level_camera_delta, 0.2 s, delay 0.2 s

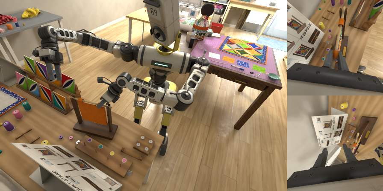R -376 471 584, 22 73 -65, 6 66 75, 50. L -179 615 559, -60 80 -6, 23 25 94, 17. Base. Camera 1659, 6 69 73, 100 -8 0

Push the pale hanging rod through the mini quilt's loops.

R500500500 L500504500500500500483
